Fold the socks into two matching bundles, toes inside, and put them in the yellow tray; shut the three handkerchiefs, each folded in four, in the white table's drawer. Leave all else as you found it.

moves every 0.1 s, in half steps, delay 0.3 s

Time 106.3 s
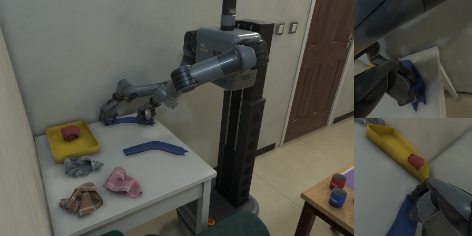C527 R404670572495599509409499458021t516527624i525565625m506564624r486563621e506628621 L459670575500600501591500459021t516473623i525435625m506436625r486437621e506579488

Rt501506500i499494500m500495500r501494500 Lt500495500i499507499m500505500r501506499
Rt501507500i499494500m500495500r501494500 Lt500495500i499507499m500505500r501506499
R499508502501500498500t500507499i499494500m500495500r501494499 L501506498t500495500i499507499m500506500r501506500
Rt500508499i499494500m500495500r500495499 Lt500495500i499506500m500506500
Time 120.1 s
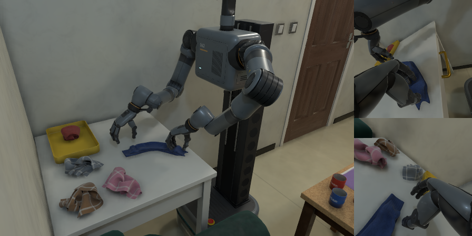C527 R437657510500600500413500451062t517507624i527586625m506586624r484587621e496629601 L504666503496600502590504456034t517479624i526428625m506428625r485428621e564566428

R473480552502510501500 L501504498
R475482553502510501500e497494528 L500504500
R475486553500510500500e497494528 L500506500
R481490542500508500500
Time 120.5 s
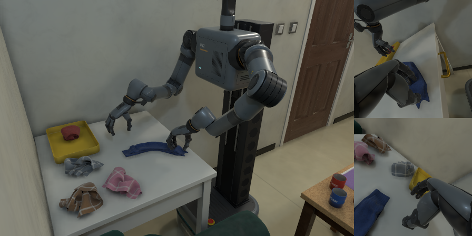C527 R430652521500600500410500456062t517507624i527586625m506586624r484587621e496629607 L505666502494600502589506455034t517478624i526428625m506428625r485428621e566566428

R487494529500506500500 L500502500
R492496516 L500502500
hold
hold
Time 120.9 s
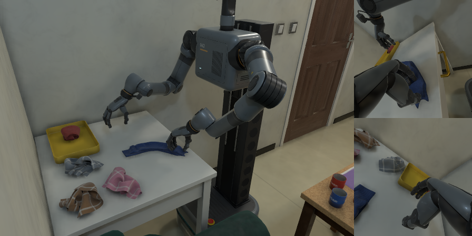C527 R426650530500600500408500461062t517507624i527586625m506586624r484587621e496628612 L505667502494600502589506455034t517478624i526428625m506428625r485428621e566567428

hold
L500504500
L500512500
L500514500
L500510500
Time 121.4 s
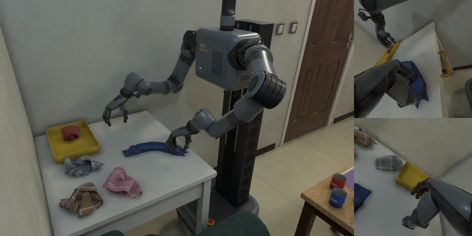C527 R425649532500600500407500463062t517507624i527586625m506586624r484587621e496628612 L505667502494600502589506455034t517478624i526428625m506428625r485428621e565567428

L500506500
L500506500
L500506500
hold
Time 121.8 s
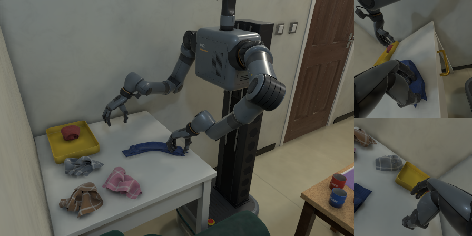C527 R425649532500600500407500463062t517507624i527586625m506586624r484587621e496628612 L504670502494600502589506455034t517478624i526428625m506428625r485428621e565569429

hold
hold
hold
hold
Lt500495500i499506500m500505500r500505500
